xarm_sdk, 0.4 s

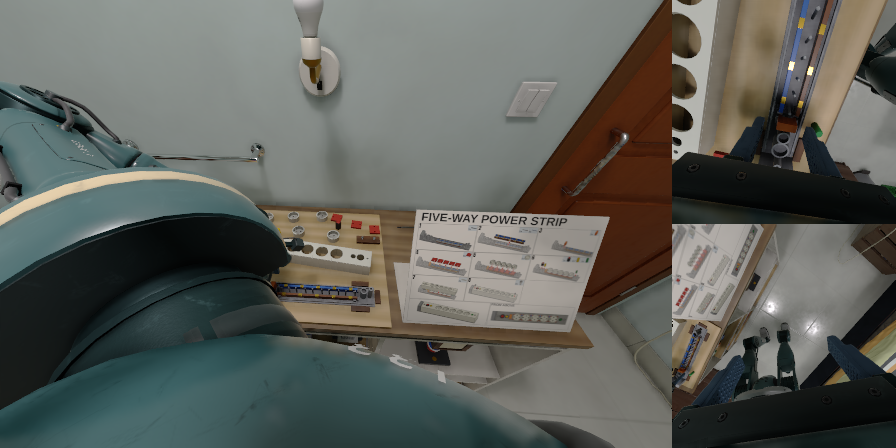R 367 -196 437, 0 0 -100, 0 -100 0, 110. L 180 416 67, 0 0 -100, -73 -69 0, 52. Base. Head 47 45. Camera 84 60 602, 48 52 -70, 73 -68 0
right.set_servo_cartesian([367.0, -195.8, 437.5, -180.0, 0.0, 0.0])
right.set_gripper_position(850)
left.set_servo_cartesian([179.6, 416.1, 67.4, -179.9, 0.0, -46.5])
left.set_gripper_position(400)
base.move(0.0, 0.0, 0.0)
head.move(47.2, 44.6)

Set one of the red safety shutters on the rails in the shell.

right.set_servo_cartesian([367.5, -195.6, 437.0, -180.0, 0.0, 0.0])
left.set_servo_cartesian([279.1, 423.5, 87.4, -179.9, 0.0, -48.9])
base.move(-0.1, 0.0, 0.0)
